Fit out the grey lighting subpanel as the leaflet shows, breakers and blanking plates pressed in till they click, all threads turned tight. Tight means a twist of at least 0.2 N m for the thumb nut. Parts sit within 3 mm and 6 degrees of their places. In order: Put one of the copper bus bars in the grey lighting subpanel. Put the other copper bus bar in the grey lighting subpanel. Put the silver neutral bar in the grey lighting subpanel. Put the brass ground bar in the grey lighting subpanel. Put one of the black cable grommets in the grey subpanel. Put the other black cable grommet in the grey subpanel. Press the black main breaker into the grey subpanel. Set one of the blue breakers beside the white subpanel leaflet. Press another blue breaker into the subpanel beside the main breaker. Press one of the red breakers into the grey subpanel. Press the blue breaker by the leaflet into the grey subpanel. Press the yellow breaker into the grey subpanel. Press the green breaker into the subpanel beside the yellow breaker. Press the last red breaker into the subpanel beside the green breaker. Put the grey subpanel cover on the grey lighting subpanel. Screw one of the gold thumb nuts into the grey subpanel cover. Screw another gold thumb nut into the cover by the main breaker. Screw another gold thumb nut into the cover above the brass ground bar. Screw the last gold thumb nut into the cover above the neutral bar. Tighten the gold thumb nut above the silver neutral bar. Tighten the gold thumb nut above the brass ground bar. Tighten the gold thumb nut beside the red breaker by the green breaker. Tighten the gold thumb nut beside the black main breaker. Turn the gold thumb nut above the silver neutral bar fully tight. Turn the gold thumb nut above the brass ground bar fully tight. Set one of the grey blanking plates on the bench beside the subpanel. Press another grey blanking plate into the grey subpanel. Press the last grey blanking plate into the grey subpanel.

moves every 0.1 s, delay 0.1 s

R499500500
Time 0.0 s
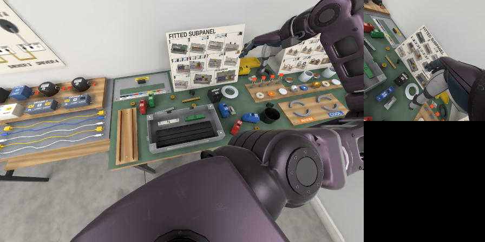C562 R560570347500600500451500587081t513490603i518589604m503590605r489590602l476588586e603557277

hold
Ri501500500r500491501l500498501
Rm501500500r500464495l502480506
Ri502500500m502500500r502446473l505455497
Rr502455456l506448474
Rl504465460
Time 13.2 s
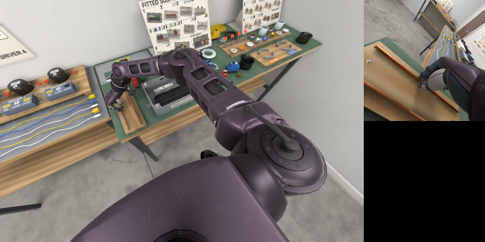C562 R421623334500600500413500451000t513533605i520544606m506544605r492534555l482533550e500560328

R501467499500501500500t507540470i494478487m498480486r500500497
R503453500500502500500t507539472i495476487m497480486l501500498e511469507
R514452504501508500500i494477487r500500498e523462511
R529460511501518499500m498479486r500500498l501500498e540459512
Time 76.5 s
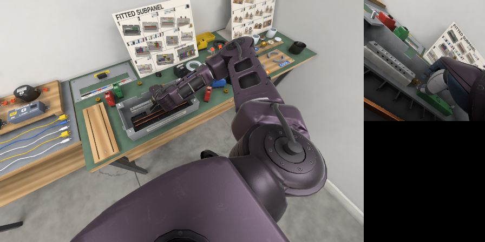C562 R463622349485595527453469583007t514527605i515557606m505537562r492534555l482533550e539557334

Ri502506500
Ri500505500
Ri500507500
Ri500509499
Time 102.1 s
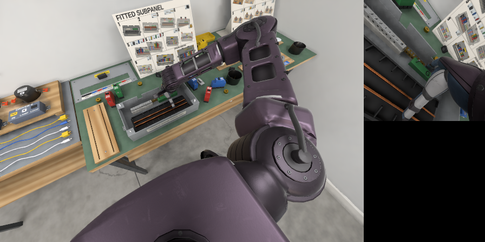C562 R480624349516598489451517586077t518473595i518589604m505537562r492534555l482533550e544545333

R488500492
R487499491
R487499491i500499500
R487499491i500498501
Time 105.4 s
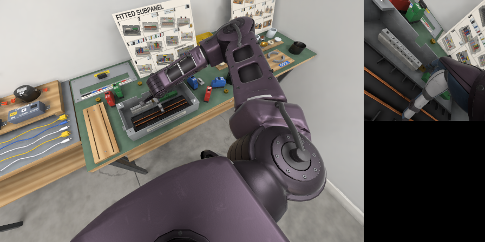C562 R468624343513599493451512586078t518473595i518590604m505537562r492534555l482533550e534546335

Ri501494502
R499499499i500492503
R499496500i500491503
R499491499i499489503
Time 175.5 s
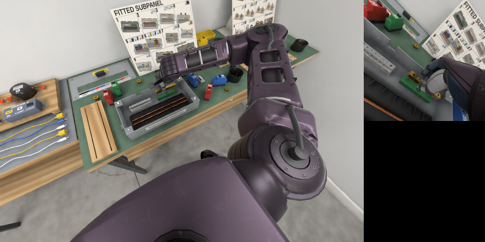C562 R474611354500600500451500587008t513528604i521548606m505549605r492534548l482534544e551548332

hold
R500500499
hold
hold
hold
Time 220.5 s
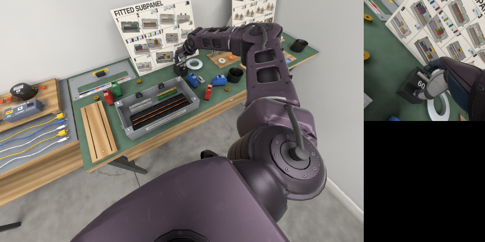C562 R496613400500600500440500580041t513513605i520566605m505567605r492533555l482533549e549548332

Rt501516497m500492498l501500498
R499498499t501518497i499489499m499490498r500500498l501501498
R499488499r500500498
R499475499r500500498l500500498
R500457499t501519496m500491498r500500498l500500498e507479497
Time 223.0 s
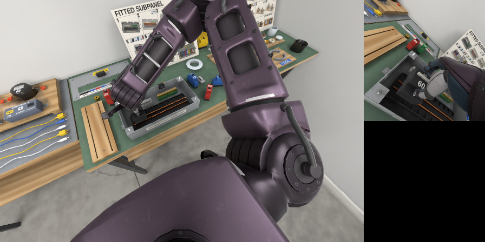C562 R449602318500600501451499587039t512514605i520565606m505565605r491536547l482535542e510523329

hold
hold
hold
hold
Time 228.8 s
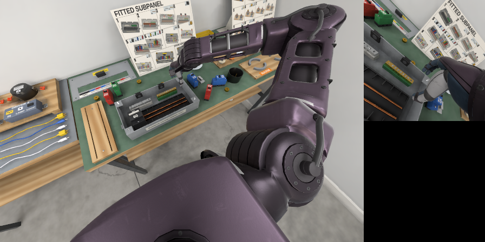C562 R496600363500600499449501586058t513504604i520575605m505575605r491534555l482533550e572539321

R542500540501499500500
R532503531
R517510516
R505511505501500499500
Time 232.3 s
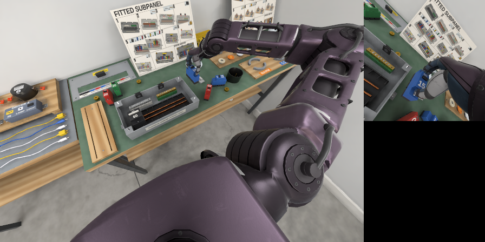C562 R506592361500600501450499586033t513518604i519563605m506564605r492535548l482534544e579540316

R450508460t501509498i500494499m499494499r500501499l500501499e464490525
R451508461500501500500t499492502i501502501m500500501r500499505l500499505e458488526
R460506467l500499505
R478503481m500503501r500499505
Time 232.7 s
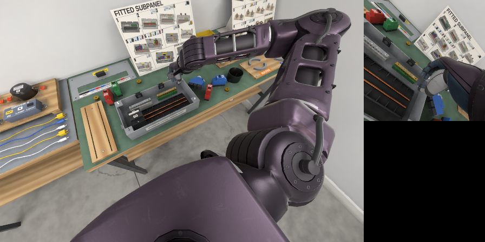C562 R486595345500600501450500587021t513525603i520558605m505558604r492534550l482534545e563536326

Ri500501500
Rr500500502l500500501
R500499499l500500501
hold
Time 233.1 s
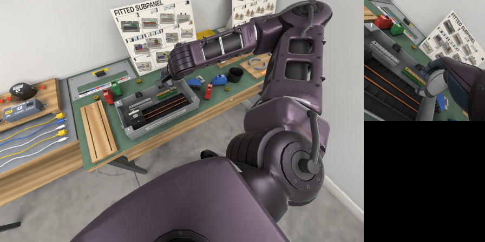C562 R483595342500600500450500587030t512518605i520560605m505561605r492534554l482533549e561536327

Rt500496500i499505501m500496498
Rt500487501i497515502m499484488
R500500499t500478500i497523500m499478474r500500501
Rt501476499i496522498m500481463l501500501
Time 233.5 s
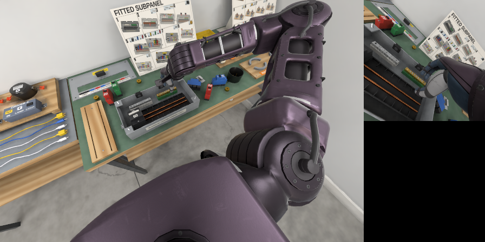C562 R483595342500600500450500587037t512511605i518570607m504551598r492534554l482533549e561536327

Ri495513498m501490472
Rt500490498i496507498
Rm501499495
Rm500501496
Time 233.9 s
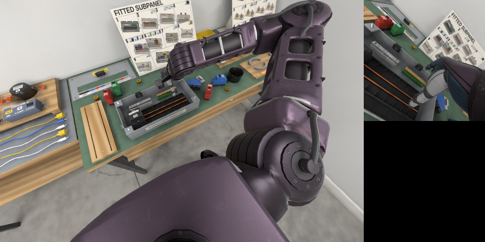C562 R483595342500600500450500587059t513491604i513588604m505536566r492534555l482533550e561536327

Rm500501497
R496500499500498501500
R486501500497493505500
R474502501493488509500t500501500
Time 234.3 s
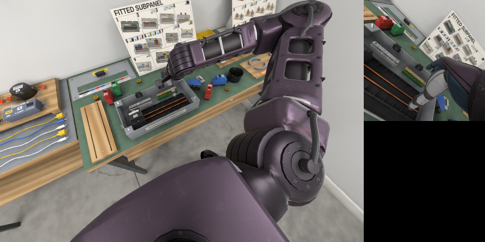C562 R482595342499600500449499586061t512489603i513589604m505537562r492534555l482533550e561536327

R465503503490483512500
R461504503489480513500
R459504503488480514500
R461504503487481513500
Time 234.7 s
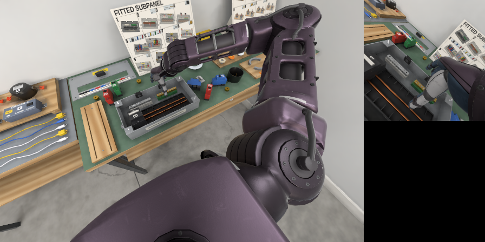C562 R468597343486598484430501571060t512490603i513589604m505537562r492534555l482533550e556539330

R467503503489484510500
R475501503492489508500e481504506
R487500501e490502503
R495499499499498502500
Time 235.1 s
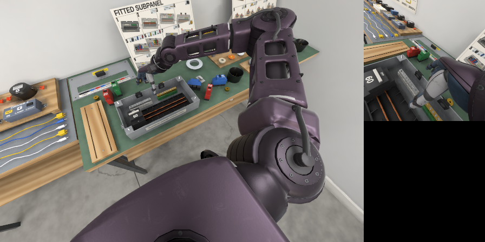C562 R456598344478592467417500556060t512490603i513589604m505537562r492534555l482533550e549540332

hold
hold
R500500499
B500498501
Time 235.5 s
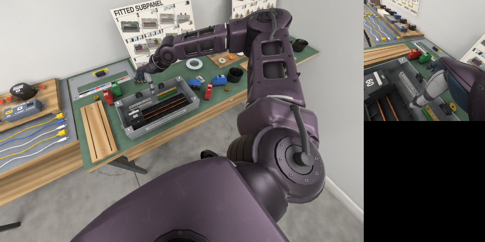C562 R456598344478592467417500555060t512490603i513589604m505537562r492534555l482533550e548541332

B499492502
B498484505
B497476507
B496469509
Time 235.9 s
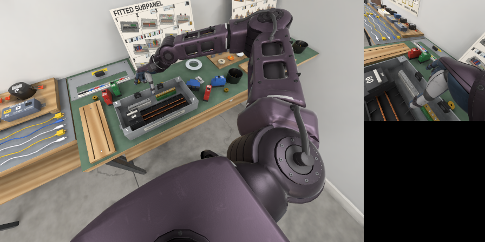C562 R456598344478592467417500555060t512490603i513589604m505537562r492534555l482533550e549541332

B495462511
B495456513
B495451515
B494446517
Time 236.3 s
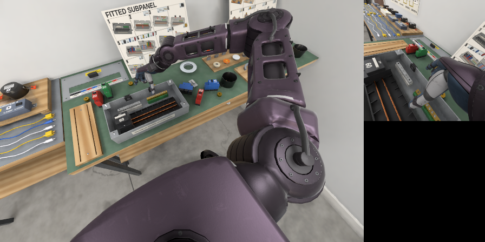C562 R456598344478592467417500555060t512490603i513589604m505537562r492534555l482533550e549541332

B493441518
B493438519
B493437519
B493435520
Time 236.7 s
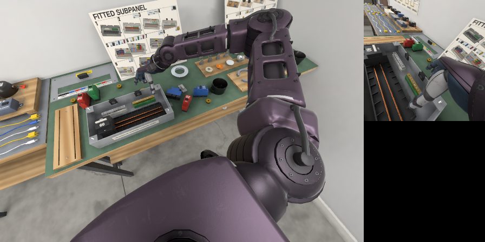C562 R456598344478592467417500555060t512490603i513589604m505537562r492534555l482533550e549541332

B493435520
B493434520
B493436519
B493438518
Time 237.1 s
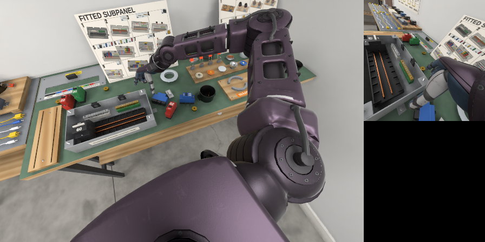C562 R456598344478592467417500555060t512490603i513589604m505537562r492534555l482533550e548541332

B493442517
B494445517
B494451515
B495456513
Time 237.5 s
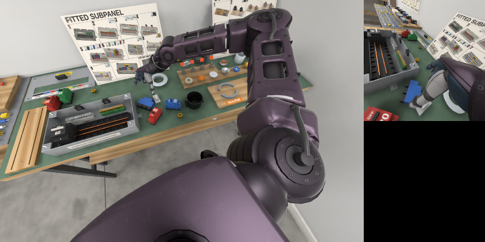C562 R456598344478592467417500555060t512490603i513589604m505537562r492534555l482533550e548541332

B496463512
B497470510
B497476507
B497483505
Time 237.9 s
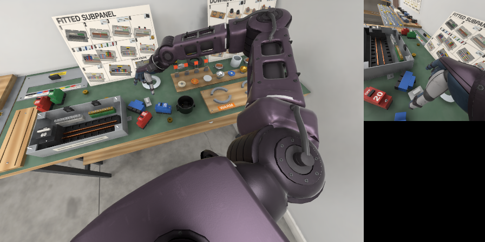C562 R456598344478592467417500555060t512490603i513589604m505537562r492534555l482533550e548541332

B499492502
hold
hold
hold
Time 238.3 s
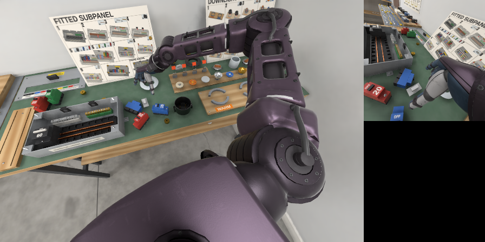C562 R456598344478592467417500555060t512490603i513589604m505537562r492534555l482533550e548541332

hold
hold
R500502499
R499509498e500509500
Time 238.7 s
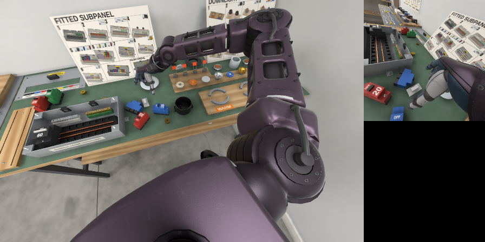C562 R456598344478592467417500555060t512490603i513589604m505537562r492534555l482533550e548541332

R499516498e500517500
R499519499e500522500
R500514499e500517500
R500507499
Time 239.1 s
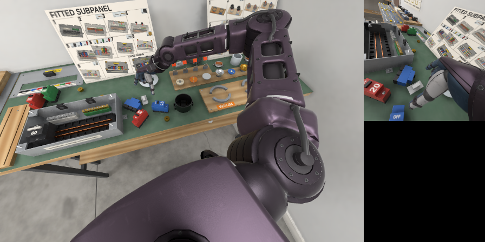C562 R456598344478592467417500555060t512490603i513589604m505537562r492534555l482533550e548541332

hold
hold
hold
R497501498500499500500
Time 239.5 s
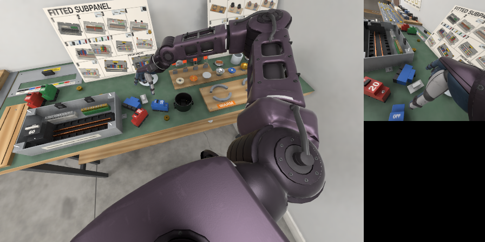C562 R456598344478592467417500555060t512490603i513589604m505537562r492534555l482533550e549541332

R484508497496495502500
R470515495493490504500
R463518494492488505500
R467516494492489504500
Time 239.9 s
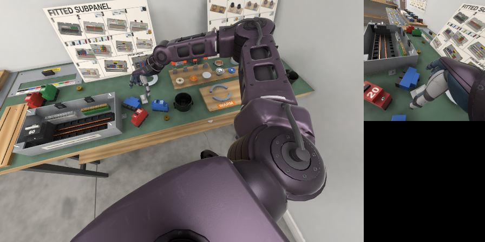C562 R447603342478588457411500546060t512490603i513589604m505537562r492534555l482533550e540549334

R480509495495493503500
R493503497
hold
hold
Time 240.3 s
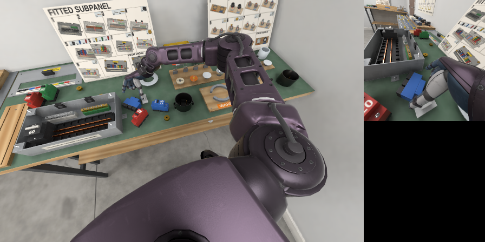C562 R442605341479585452408500540060t512490603i513589604m505537562r492534555l482533550e535554334

hold
hold
R497509496
R495518492500501500500
R494522489
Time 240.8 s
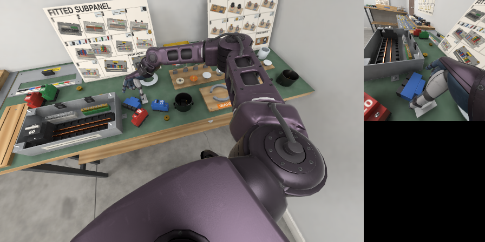C562 R441608341479585452408500540060t512490603i513589604m505537562r492534555l482533550e534556334

R495519489
R496514491
R498510493e497501500
R499505496
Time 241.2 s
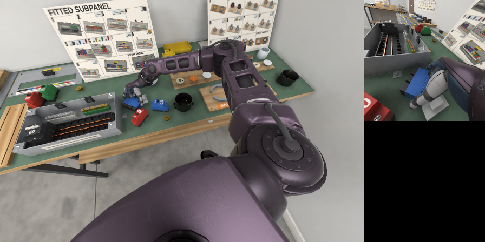C562 R439615337478585452409500541060t512490603i513589604m505537562r492534555l482533550e532559334

hold
hold
Rt500510501i500489501
hold
Ri500493501
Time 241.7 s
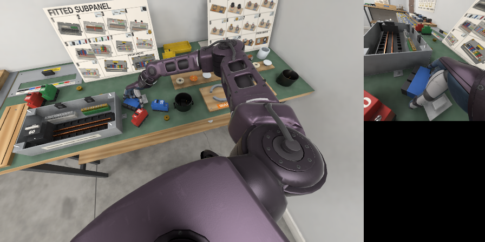C562 R439615337478585453409499541053t512495604i513583605m505537562r492534555l482533550e532558334

Rt500503501
Rt500508501i500492501m500500499r500500499l500500499
Rt500514501i500485501m500500497r500500498l500500498
Rt501518501i501481501
Rm500500497r500500497l500500498
Ri501483501m500500497l500500498
Rr500500498
Rm500500497r500500498l501500498
hold
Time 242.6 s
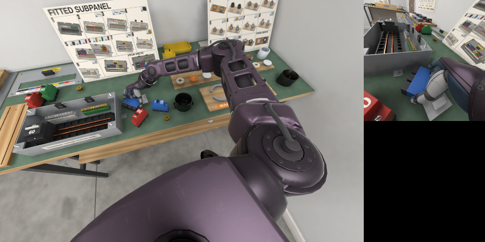C562 R439615337478585452409500541048t513498604i513580605m505538557r492534551l482533546e532558334

R500496498t500518501m500500498r500500498l500501498
R500487498
R499476499m500500498r500500498l500500498
R499467500
R500464499m500500498r500501498l500501498
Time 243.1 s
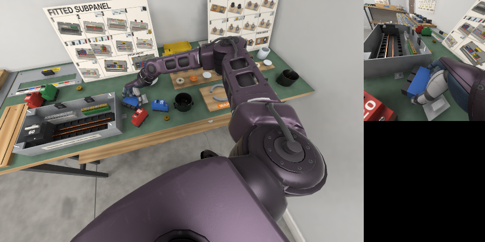C562 R439610337478585452409500541048t512498604i513580605m505538555r492533549l482534544e533554334

R500466499
R496468502505497498500
R488467508514493494500e483470500
R481472514522490492500m500500499r499501500e470467499
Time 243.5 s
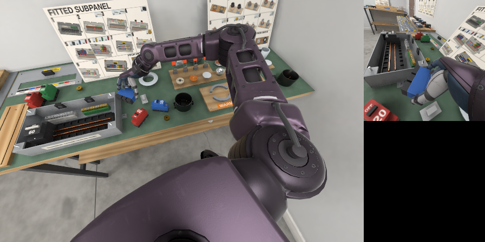C562 R438596338481588456408499539048t512498604i513580605m505538554r492534547l482535543e531545335

R478483517527488491500e464472497
R478493518529487491500
R478497518531486493500
R478499519532486495500
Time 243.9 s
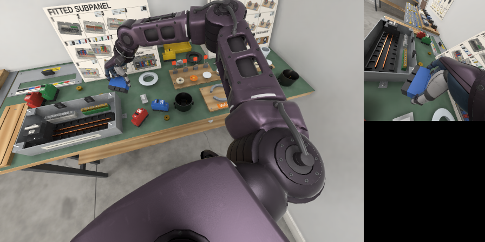C562 R431590346498599489403500523048t512498604i513580605m505538553r491535547l482535543e518536333

R478499519532486496500
R479500518532486497500
R479499518532486499500e480493493
R480500518532486501500e483495494
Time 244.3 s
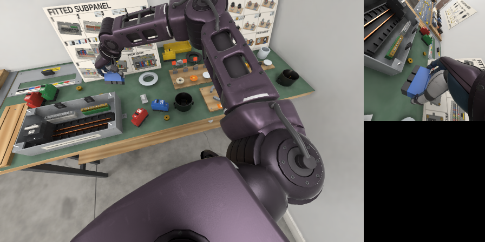C562 R422590356501595532400500503048t512498604i513580605m505538553r491535547l482535543e508532331

R480501519532486503500t502517501i500483501r500501499
R480503519532485504500
R480506519531485505500
R484515517526488506500
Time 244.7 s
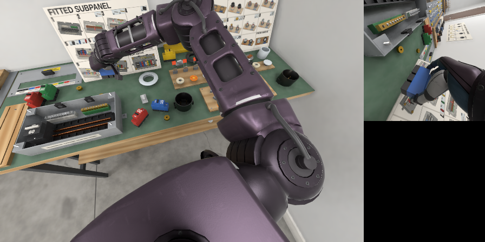C562 R414590366489572568401500483048t513498604i513580605m505538553r491536547l482535542e503537330

R489527512519491505500
R494533506511495503500
R498528501
R499517498502499501500t499517500
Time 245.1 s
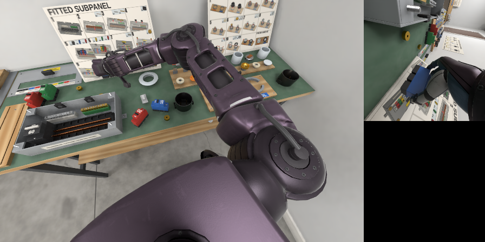C562 R410600371477554581404500473048t514498604i513580605m505538553r491536547l482535542e503552330

R500507498
hold
hold
hold
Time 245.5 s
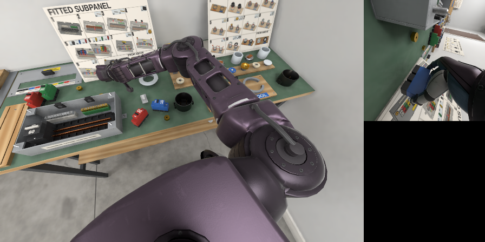C562 R410603371476553581404500472048t513498604i513580605m505538553r491536547l482535542e503554330

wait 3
R500508498502500501500
R500516497503500501500t499517501
R500519497503500501500
R500514498502500501500
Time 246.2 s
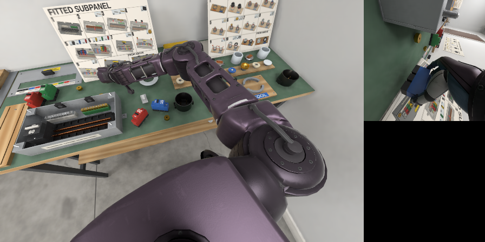C562 R410607370476551583404500472048t513498604i513579605m505538553r491536547l482535542e503560329

R500510498502500501500
R499507498
hold
hold
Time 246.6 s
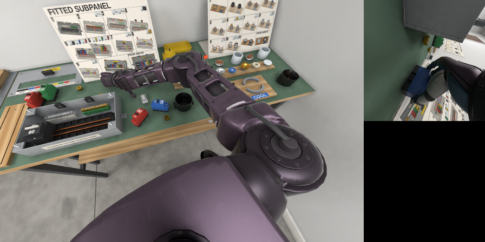C562 R409611370475549584404499472048t512498604i512579605m505538553r491536547l482535542e503564329

R500500499
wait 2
Rt500509501i501492501
Rt501500500i500499500
Rt500498500i500502500
Rt500496500i500504500
Rt500492499i500509499m500499502r500500501l500500501
Rt501493499i501508498m500499506r500498505l500498504
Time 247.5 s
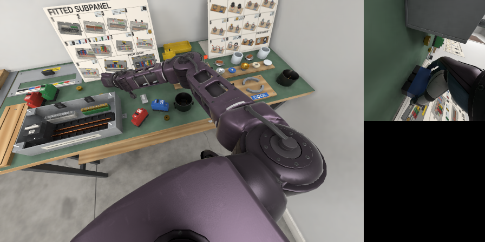C562 R410611370475549584404499472054t512494604i512583605m505538553r491536547l482535542e503564329

Rt501497499i501505499m500498506r500499504l500499503
Ri501501500m500499506r500498504l501498505
Rt500501500m500500504r500499504
Rm500501503r500499504l501499503
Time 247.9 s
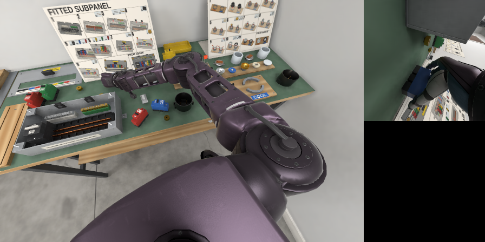C562 R410611370475549584404499472061t513490603i513590603m505536560r492534551l482533547e503564329

Ri500499500m500501502r500501503
Rr500500501l500500501
Rr500500501l500500501
hold
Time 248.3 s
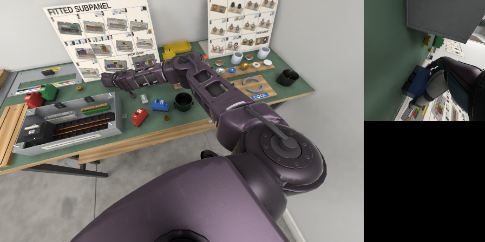C562 R410611370475549584404499472060t512490603i513589604m505537562r492534555l482533549e503564329

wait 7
R499498499
R501494495
R503488488
R505479484
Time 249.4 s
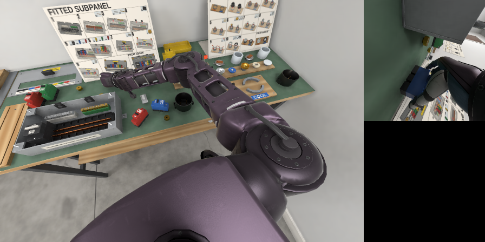C562 R410609368475549584404499472060t512490603i513589604m505537562r492533555l482533550e505563329

R504471484e508477507
R503473488e505477505
R501485494
hold
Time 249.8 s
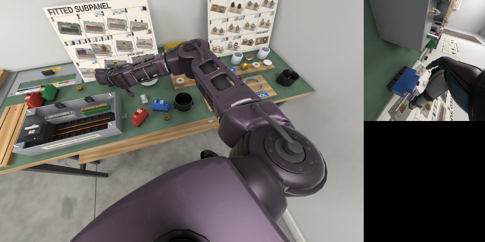C562 R411600364475549584404499472060t512490603i513589604m505537562r492534555l482533550e507556332

hold
hold
R500499498
hold
hold
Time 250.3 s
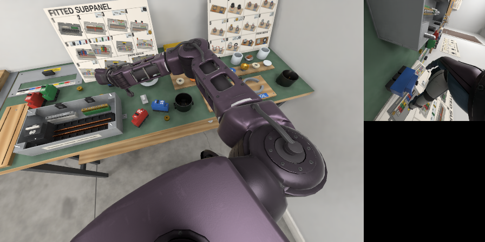C562 R411601364475549584404499472060t512490603i513589604m505537562r492533555l482533550e507556331

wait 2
Ri502500500m500500508
Ri504500501m499508526
Ri506501501m499532540
Ri505500501m500546535
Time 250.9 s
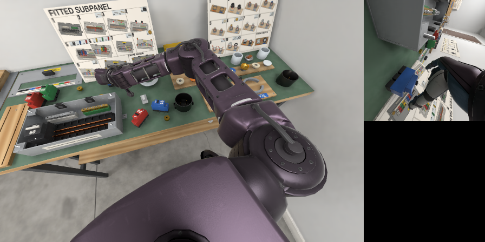C562 R411601364475549584404499472061t512490603i516589604m504538579r492534555l482533550e507556331

Rm501540519
Rm501525503
Rm501513499
hold
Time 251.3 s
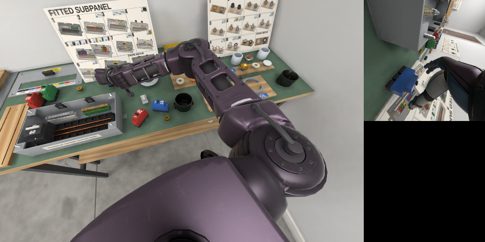C562 R411601364475549584404499472081t512490603i520589604m505584606r492533555l482533550e507556331

hold
R511498492494503498500t500509502i500494501m500493500
R525496485487505497500t500510501i500486501m500488500
R538494478481507495500t500509501m500488500
